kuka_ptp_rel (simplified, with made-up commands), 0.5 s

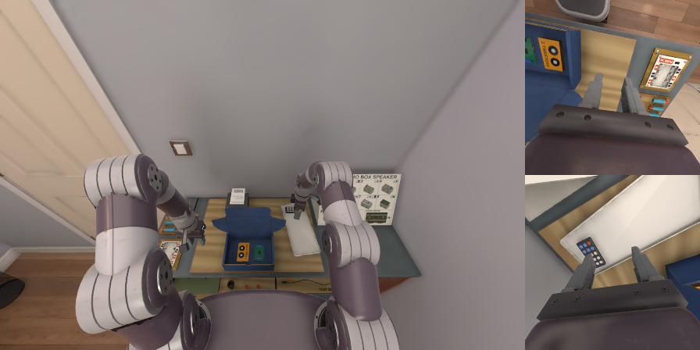R joints -1 57 8 80 1 34 -76, 540 -177 102, 1 1 -100, -97 24 -1, 66. L joints 15 13 35 114 -1 19 -15, 345 267 172, -2 0 -100, 1 100 0, 36. Torso joints 803. Base. Camera 25 1 862, 72 0 -70, 0 -100 0

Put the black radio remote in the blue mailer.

R: PTP_REL {A1 -0.50, A2 16.13, A3 -6.83, A4 -21.26, A5 0.69, A6 12.04, A7 -13.36}
L: PTP_REL {A1 0.04, A2 -0.14, A3 0.05, A4 0.17, A5 0.02, A6 -0.11, A7 -0.06}
